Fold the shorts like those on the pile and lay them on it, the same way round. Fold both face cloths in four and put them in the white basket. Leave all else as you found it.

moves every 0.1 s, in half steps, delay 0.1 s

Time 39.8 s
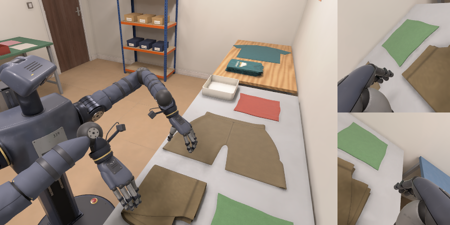C533 R466650358500600500580500440096t515488623i521606624m504606625r487607622l472604602e395619313 L514661429500600500420500560096t515512623i521394624m504394625r487393622l472396602e466618519

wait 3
R500502503503500500500
R499506510507498501500
R499510516511498503500e497500497
R498514523516498504500e496494499
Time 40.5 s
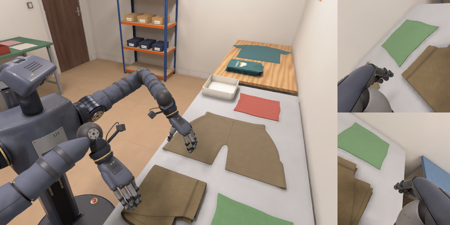C533 R466651360499600505581504441096t515488623i521606624m504606625r487607622l472604602e394620313 L514661429500600500420500560096t515512623i521394624m504394625r487393622l472396602e466618519

R495518528521498504500e496500496
R494520535526498505500e494502494
R492520543531498505500e494502494
R492520548537498508500e494504494
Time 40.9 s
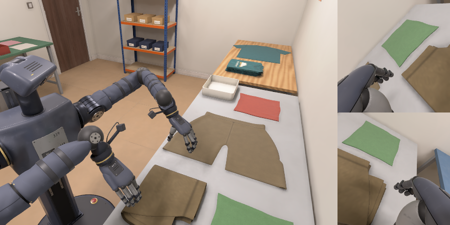C533 R465655369495597523581517444096t515488623i521606624m504606625r487607622l472604602e393620312 L514661429500600500420500560096t515512623i521394624m504394625r487393622l472396602e466618519

R490518557543500511500e494502494
R487514562547504512500e493502493
R487506565553508512500e491504492
R486500567558510515500e491506492
